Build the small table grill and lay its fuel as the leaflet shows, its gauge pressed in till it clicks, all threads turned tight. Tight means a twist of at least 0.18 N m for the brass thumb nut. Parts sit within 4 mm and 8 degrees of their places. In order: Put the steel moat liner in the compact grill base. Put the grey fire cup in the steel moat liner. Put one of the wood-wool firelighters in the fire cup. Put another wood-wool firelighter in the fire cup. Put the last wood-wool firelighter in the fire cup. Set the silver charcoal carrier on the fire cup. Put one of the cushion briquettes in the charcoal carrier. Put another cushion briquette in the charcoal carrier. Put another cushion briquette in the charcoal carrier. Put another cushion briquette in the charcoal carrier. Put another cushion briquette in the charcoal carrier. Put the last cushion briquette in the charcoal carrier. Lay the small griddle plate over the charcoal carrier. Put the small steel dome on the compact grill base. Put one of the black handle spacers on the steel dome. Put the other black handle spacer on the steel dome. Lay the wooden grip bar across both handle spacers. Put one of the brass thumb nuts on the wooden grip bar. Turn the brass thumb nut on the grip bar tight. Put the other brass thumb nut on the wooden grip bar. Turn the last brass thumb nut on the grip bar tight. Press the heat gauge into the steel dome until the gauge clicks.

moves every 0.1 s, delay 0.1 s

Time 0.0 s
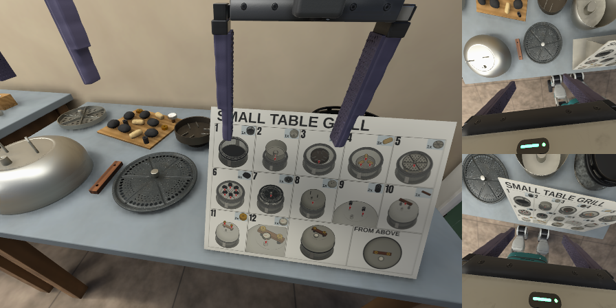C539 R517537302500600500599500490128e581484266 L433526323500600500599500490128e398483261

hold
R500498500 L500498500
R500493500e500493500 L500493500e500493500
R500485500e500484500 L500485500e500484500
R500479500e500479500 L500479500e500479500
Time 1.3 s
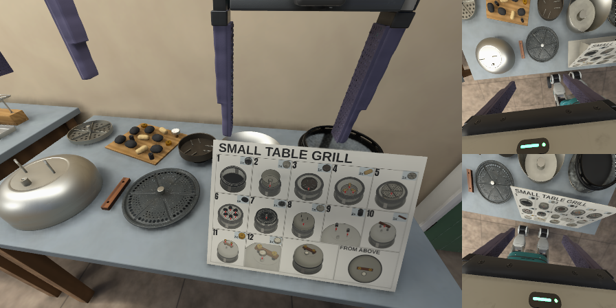C539 R517536302500600500599500490128e581485266 L433524323500600500599500490128e399484261

R500479500e500479500 L500480500e500480500
R500483500e501480500 L500483500e498481500
R500489500e502484501 L500489500e497484500
L500496500
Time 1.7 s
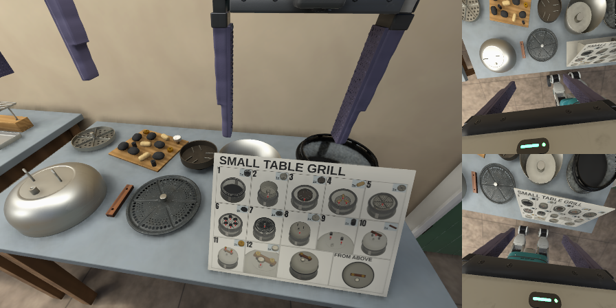C539 R517536302500600500599500490128e581483266 L433524323500600500599500490128e398483261

hold
hold
hold
hold
B502500499
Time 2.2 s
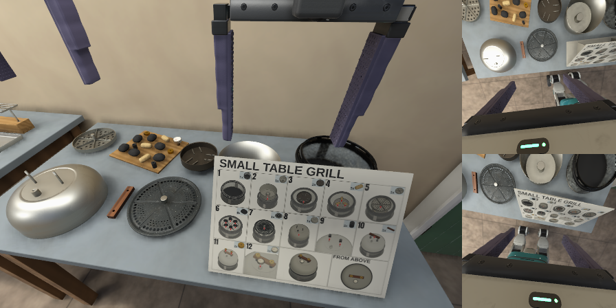C539 R517537302500600500599500490128e581484266 L433526323500600500599500490128e398483261

B511500492
B526500482
B542499471
R502502504 B552498465
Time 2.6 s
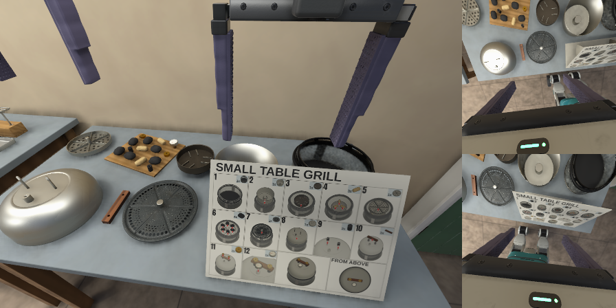C539 R517537302500600501599500490128e582484267 L433525323500600501599500490128e398483262

L502501503 B555498462
B551498464
B542499471
B529499480
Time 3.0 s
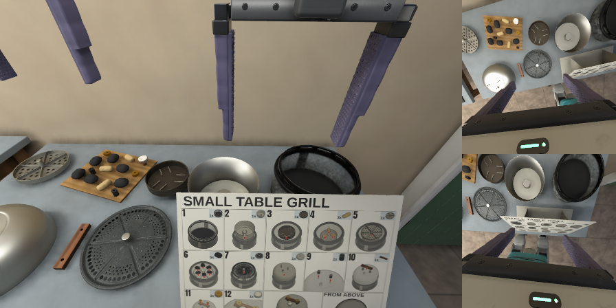C539 R517538302500600500599500490128e582484266 L433526323500600500599500490128e398483261

B513500490
L498499497 B501500493
B495500487
R499499499 B494500475
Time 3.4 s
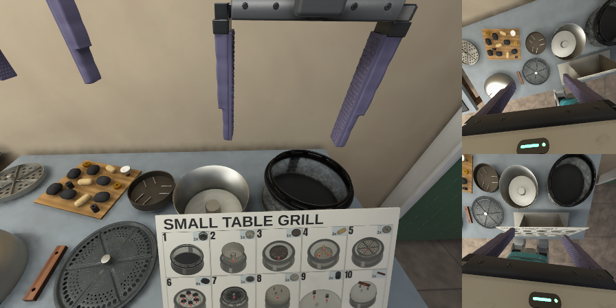C539 R517538302500600500599500490128e582484266 L433526323500600500599500490128e398483261

R501500501 L502500501 B494500463
B494500452
B493501443
L501499500 B491501436
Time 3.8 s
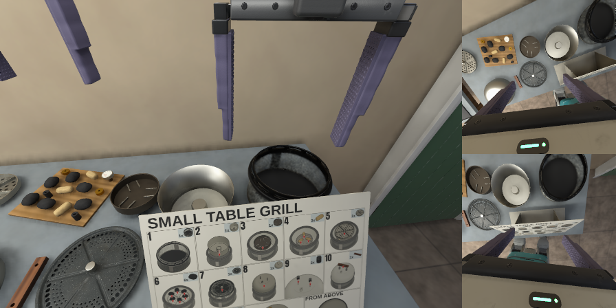C539 R517537302500600500599500490128e582484266 L433526323500600500599500490128e398483261

B490501430
R501500499 L501500500 B489501426
B489501423
B488501422
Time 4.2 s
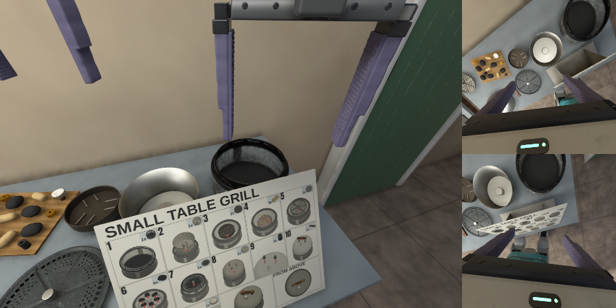C539 R517537302500600500599500490128e582484266 L433526323500600500599500490128e398483261

B488500422
R500500500 B489500425
B490501429
B491501435
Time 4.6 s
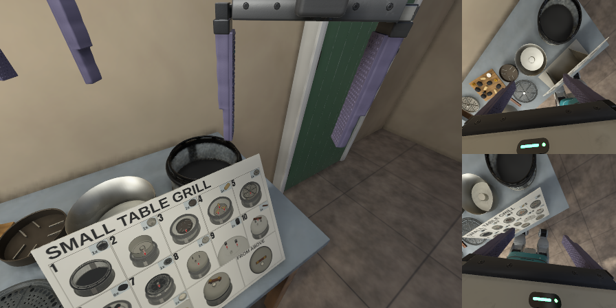C539 R517537302500600500599500490128e582484266 L433526323500600500599500490128e398483261

B491501442
B493500451
B494500461
R499500501 L499500500 B496500472
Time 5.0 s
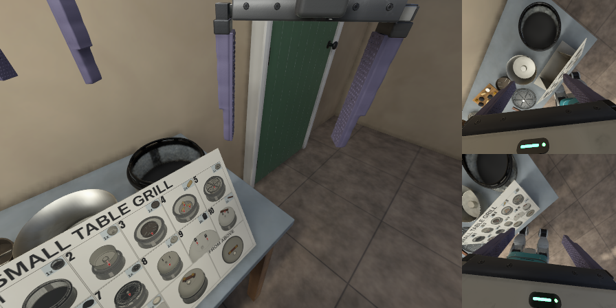C539 R517537302500600500599500490128e582484266 L433526323500600500599500490128e398483261

B497500483
B498500491
R499500500 L499500500 B492500486
B481501471
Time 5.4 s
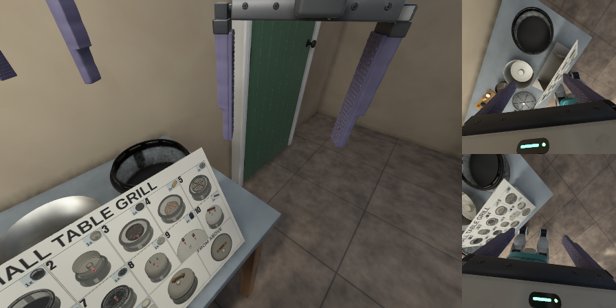C539 R517537302500600500599500490128e582484266 L433526323500600500599500490128e398483261

L501499498 B472501459
B471501458
R501499499 B479500469
hold
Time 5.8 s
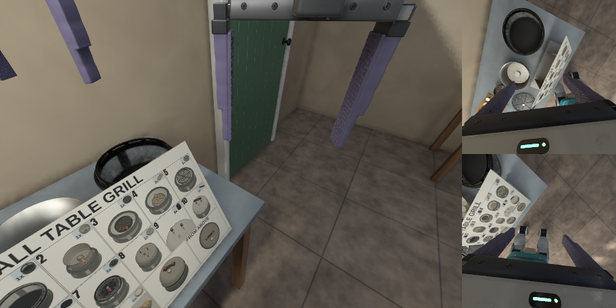C539 R517537302500600500599500490128e582484264 L433526323500600500599500490128e399483261

R498501503 L498502503
hold
hold
hold
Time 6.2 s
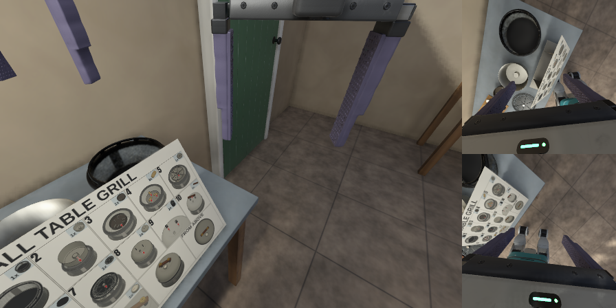C539 R517537302500600500599500490128e582484266 L433526323500600500599500490128e398483261

hold
hold
hold
L498500500
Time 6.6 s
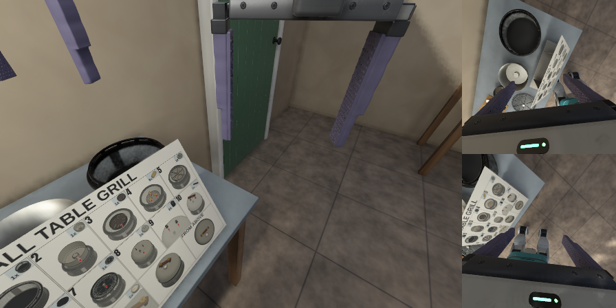C539 R517537302500600500599500490128e581484266 L433526323500600500599500490128e398483261

L493499500501499501500
L487499500502497501500
L481498499502495501500e494499489
L475498499502494502500e494498486
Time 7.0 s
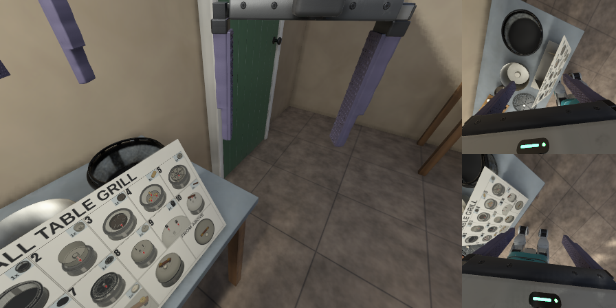C539 R517537302500600500599500490128e581484266 L430525323499600501600501492128e396483260

L470498498503494502500e491499484
L464499496504493503500e488501481
L459500493504491503500e487502478
L455502491503490502500e486503477
